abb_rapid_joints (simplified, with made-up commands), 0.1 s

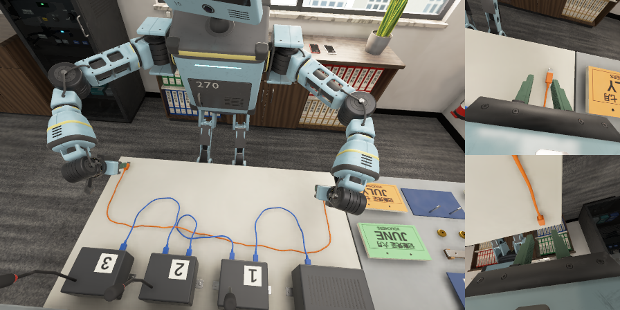R joints 112 50 -116 78 -66 100 26, 411 -385 67, -66 3 -75, -4 -100 0, 36. L joints 106 48 -107 64 -76 107 -167, 443 443 64, -65 3 -76, 4 100 1, 36. Torso joints 429. Base. Camera 910 99 789, -64 -2 -77, -8 100 3
T_ROB_R: MoveAbsJ [112.0,49.7,-116.1,77.8,-65.8,99.9,26.3], v10, fine, tool0;
T_ROB_R: g_MoveTo 35.7;
T_ROB_L: MoveAbsJ [105.8,48.4,-106.5,63.8,-76.4,106.7,-167.5], v10, fine, tool0;
T_ROB_L: g_MoveTo 35.7;
Set_torso [429.3];
Set_base [0.0,0.0,0.0];

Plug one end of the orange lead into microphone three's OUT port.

T_ROB_R: MoveAbsJ [110.8,50.0,-116.3,78.2,-66.4,98.5,26.3], v50, fine, tool0;
T_ROB_L: MoveAbsJ [105.8,48.4,-106.5,63.9,-76.4,106.7,-167.4], v10, fine, tool0;
Set_base [0.1,0.0,0.0];
